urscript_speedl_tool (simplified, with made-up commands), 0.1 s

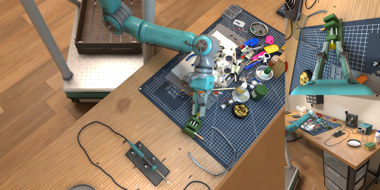R 192 826 349, -7 62 -78, -73 50 47, 16. Camera 858, -1 89 45, 100 1 0

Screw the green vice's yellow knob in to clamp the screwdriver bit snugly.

speedl(in_tool([0.010, 0.004, 0.001, 0.00, 0.00, 0.00]), a=5)
rq_move(172)
